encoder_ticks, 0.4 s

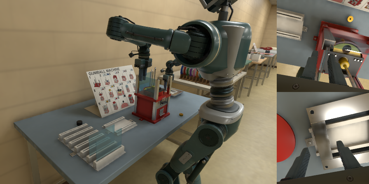R joints 66 55 -93 69 -95 63 16, 492 -416 789, 1 0 -100, 0 -100 0, 56. L joints 99 27 -105 109 94 -77 -100, 401 69 975, -1 0 -100, -1 -100 0, 22. Torso joints 436. Base. Camera -232 909 1255, 58 -74 -33, -77 -63 6
2801,2673,986,2837,963,2770,2234,56,3173,2358,849,3285,3122,1173,905,22,436,0,0,2048

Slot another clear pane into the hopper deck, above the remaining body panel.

2801,2673,986,2837,963,2770,2234,56,3182,2360,858,3288,3133,1163,904,26,436,0,0,2048
